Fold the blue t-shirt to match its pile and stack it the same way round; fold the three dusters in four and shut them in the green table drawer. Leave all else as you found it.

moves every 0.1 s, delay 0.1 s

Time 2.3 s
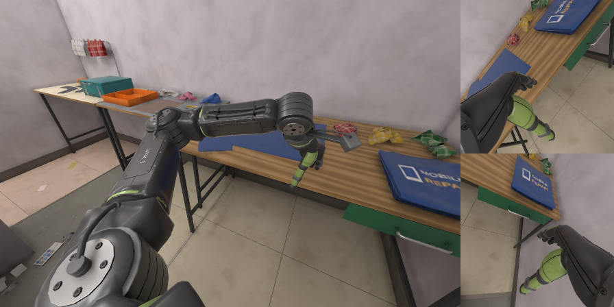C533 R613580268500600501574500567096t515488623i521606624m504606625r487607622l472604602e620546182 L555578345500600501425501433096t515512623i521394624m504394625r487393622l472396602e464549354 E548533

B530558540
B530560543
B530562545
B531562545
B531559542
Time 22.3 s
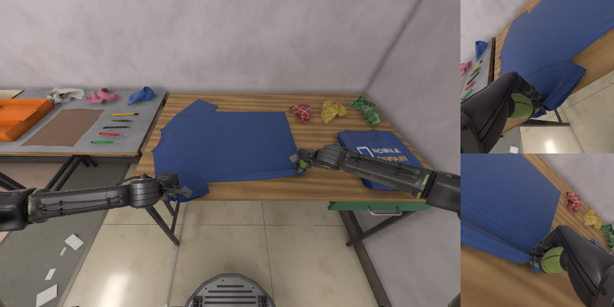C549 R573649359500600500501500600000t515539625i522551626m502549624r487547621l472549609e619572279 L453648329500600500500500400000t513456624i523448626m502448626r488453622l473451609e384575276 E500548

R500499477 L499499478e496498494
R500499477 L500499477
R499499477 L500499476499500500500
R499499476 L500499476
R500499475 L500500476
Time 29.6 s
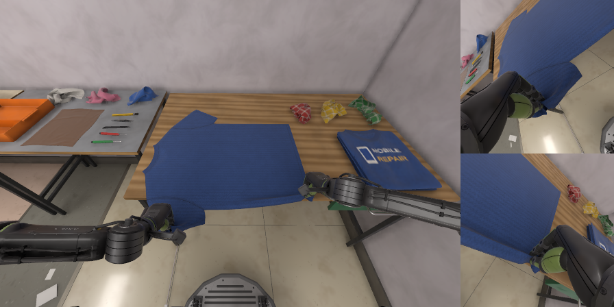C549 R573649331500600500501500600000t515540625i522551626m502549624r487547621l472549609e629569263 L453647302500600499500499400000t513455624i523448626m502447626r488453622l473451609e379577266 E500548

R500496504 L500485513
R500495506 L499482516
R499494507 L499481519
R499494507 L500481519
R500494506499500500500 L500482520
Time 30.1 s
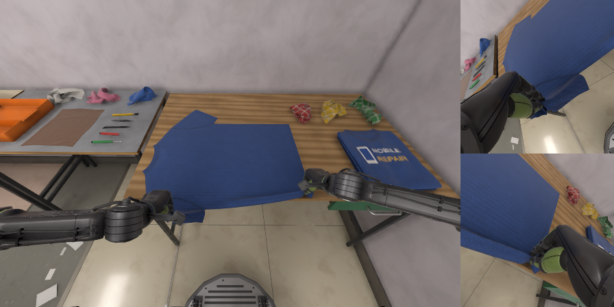C549 R572647334500600500501500600000t515540625i522551626m502549624r487547621l472549609e628569264 L453639310500600499500499400000t513455624i523448626m502447626r488453622l473451609e378573268 E500548

R500493506498500500500 L500482520
R500493507497500500500 L500483521e502489509
R500493508497500500500 L500483521501500500500
R500494508496500500500 L499484522
R500494508496500500500 L499486522
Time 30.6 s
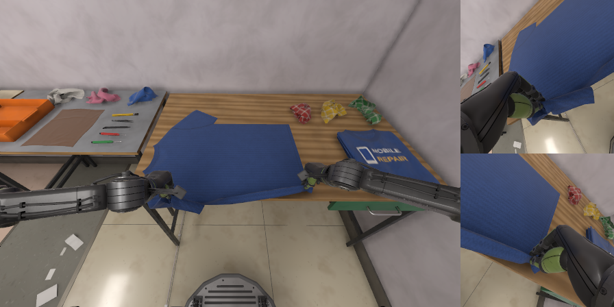C549 R573645338500600495501505600000t515540625i522551626m502549624r487547621l472549609e627568267 L453630322500600499500499400000t513455624i523448626m502447626r488453622l473451609e380568272 E500548

R500495508495500500500 L500486523
R500496508495500500500 L500487523
R500497509495500500500 L499487524
R500497509494500500500 L500487524
R499497509493500500500 L500487524e507492512
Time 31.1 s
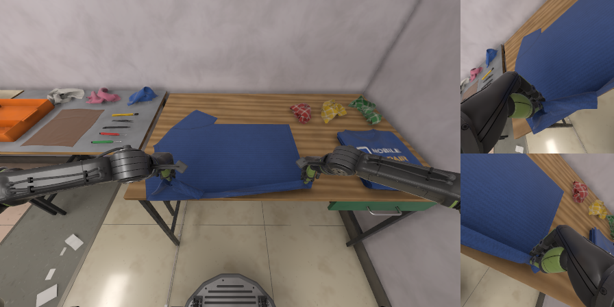C549 R573643343500599485500515599000t515540625i522551626m502549624r487547621l472549609e625567272 L453624335500600499500499400000t513455624i523448626m502447626r488453622l473451609e382565277 E500548

R500498509493500500500 L499489524
R500498508494500500500 L499492525
R500498507494500500500 L499496525
R500499508494500500500e491498513 L500499524
R500500508494500500500e490497514 L500503524
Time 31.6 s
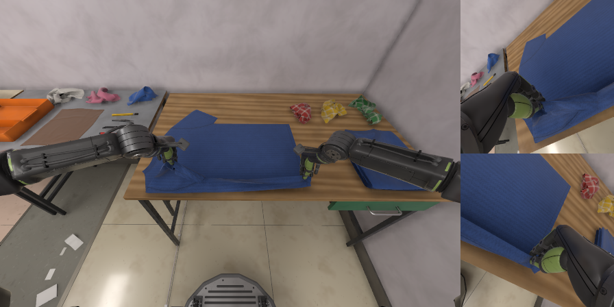C549 R573642347499596473500527596000t515540625i522552626m502549624r487547621l472549609e621566278 L453620348500600499500499400000t513455624i523448626m502447626r488453622l473451609e386563283 E500548

R500502507494500499500 L500506525
R500502507494500499500 L499510524
R500503506495500500500 L499511524
R500503506495500500500 L499512523
R499503505495500500500 L500513522
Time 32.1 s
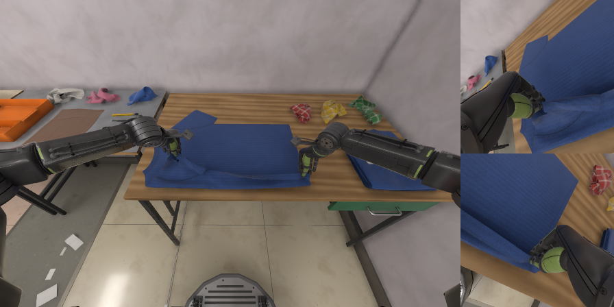C549 R573644351500593462500538593000t515540625i522552626m502549624r487547621l472549609e616566284 L453625362500600499500499400000t513455624i523448626m502447626r488453622l473451609e391565288 E500548

R500503505496500500500 L499514521
R500503504496500500500 L499514520
R500503504496500500500 L499515519
R499503504497500500500 L500515518e515505511
R500503503497500500500 L500517518
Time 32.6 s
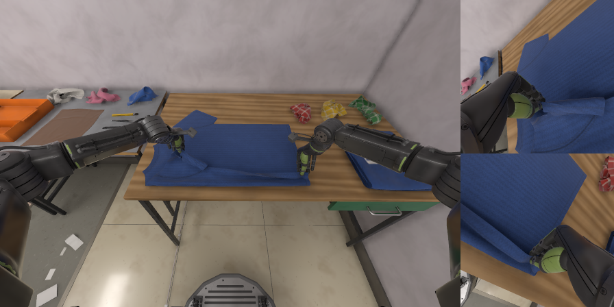C549 R573646354500589455500545589000t516540625i522552626m502549624r487547621l472549609e611568289 L453633373500600499500499400000t513455624i523448626m502447626r488453622l473451609e398569293 E500548

R500503503497500500500 L499518517
R500503503498500500500 L499520516
R499504503498500500500 L500521515
R500504502 L500520514
R500503501499500500500 L499517511
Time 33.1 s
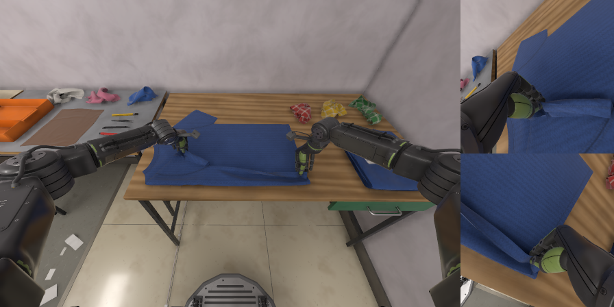C549 R573649355500587451500549587000t516540625i522552626m502549624r487547621l472549609e607569292 L453644383500600499500499400000t513455624i523448626m502447626r488453622l473451609e406574298 E500548

R500502500499500500500 L499512507
L499506503
hold
L500499499t508462477
hold
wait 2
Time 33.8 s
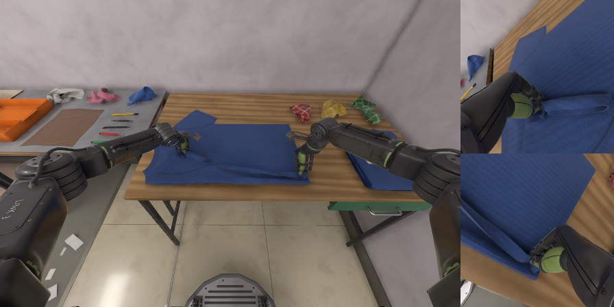C549 R573650356499586450500550586000t516540625i522552626m502549624r487547621l472549609e606570293 L453649386500600500500500400000t513455624i523448626m502447626r488453622l473451609e411577300 E500548

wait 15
R500498500502500499500 L499499500
R500498501504500500500t504534482i497480491m502496498r499505501l499504501 L499499501t506471484i496520491m502508495r499495500l498496501
R500498501506500500500t501507495i499501499m501510501r499518502l497515502 L500499502501500500500t503498497i498498499m501492499r499483501l497487502
R500499502507500500500t499480500i499520501m500526502r499528501l499527501 L500499502502500501500t502525501i500478500m501480499r499474501l498475501
R499499503508500500500t500472500i499524499m501524501r500526500l502527499 L500499502502500501500t503532502i499476500m501476500r500474500l501475499
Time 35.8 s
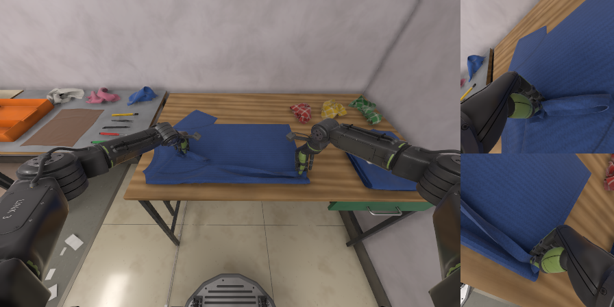C549 R573649357500589454500546589000t515541624i522554627m503551624r487553622l471555611e608570292 L453649386500600500500500400000t512455623i523447626m503444626r487447622l471446610e412577300 E500548

R500498503508500500500t500471501i499521499m502516500r501514499 L500499503502500500500t502531501i498480498m501481499r501485499
R500498504509500500500t500487499i500512498m501509499r501507499 L500499503503500500500t501514500i499489499m501492500r501492499l502491498
R499498505509501500500t500497500i500504500 L499499503503500500500t500503500i500495500
R499498504508501500500t500501500i500501500 L499499503t500499500
R499498504508500500500e503498498 L500499503502500500500
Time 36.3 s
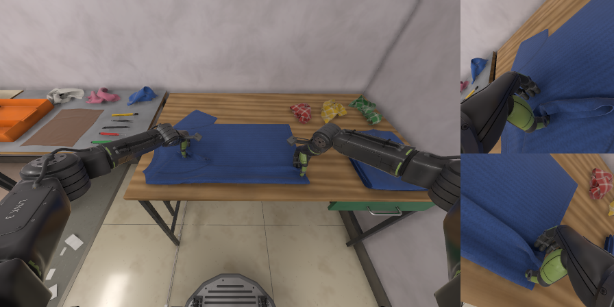C549 R573650360500595469501531595051t515513624i521579625m504578625r487579622l473581610e611570288 L453649389500600504500504400052t515487624i521421625m504420626r487421622l472419609e412578300 E500548

R500499505508500499500 L500499503503500500500
R500498506508500499500 L500499503503500500500
R500498506508500500500 L500499504503500500500
R500499507509500500500 L500499504
R500499507509500500500 L500499504502500500500
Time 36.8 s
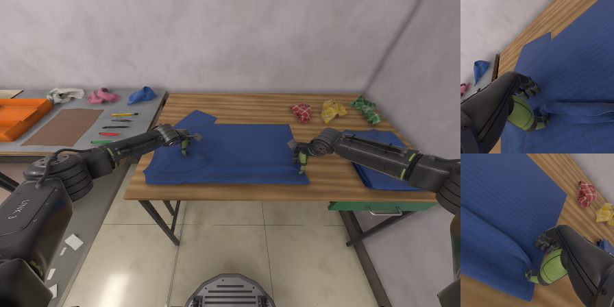C549 R573649364500599483501517599050t515514624i521579626m504579625r487580622l473581610e613570287 L453649391500600509500509400051t515486624i521420626m504421626r487420622l472419609e413579300 E500548

R499499507508500500500 L499499505503500500500
R499498507508500500500 L499499505503500500500
R499498506508500500500 L499499505502500500500
R500499503505500500500
L500499500501500500500
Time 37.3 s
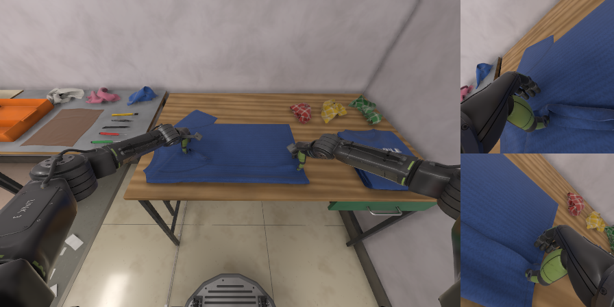C549 R573649369500600498501502600050t515514624i521579626m504579625r487580622l473581610e614572285 L453649395499599512500512401051t515486624i521420626m504421626r487420622l472419609e415579301 E500548

Lt499499500
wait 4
Lt500498500
R499498502 L499500502502500500500
R499498504 L499500505503500500500
R499498507 L499500507505500499500e506501502
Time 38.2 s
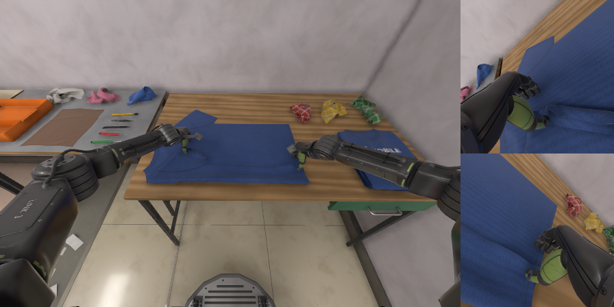C549 R573649369500600499501501600050t515514624i521579626m504579625r487580622l473581610e614572285 L453649396499599514500514401050t515486624i521420626m504421626r487420622l472419609e415580301 E500548

R500498509 L498500509507500500500t501499500
R500498511 L497500511507500500500
R499498511 L498501511507500500500
R499496511 L498501511508500500500
R499495510 L498501512509500500500
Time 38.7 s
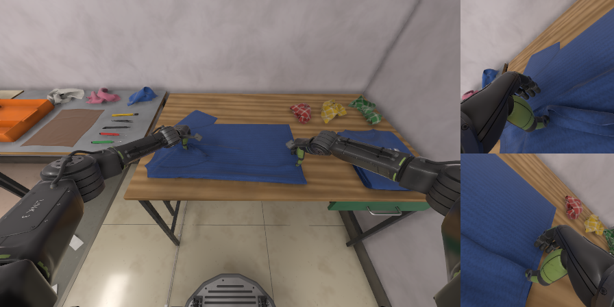C549 R573649375500600499501501600050t515514624i521579626m504579625r487580622l473581610e610573288 L452649402500597524500524403050t515486624i521420626m504421626r487420622l472419609e418581302 E500548

R500494510 L497501512508500500500
R499492511 L498500510507500500500
R499489512 L498497505505500500500
R499485513 L498492501
R499478514 L498480499
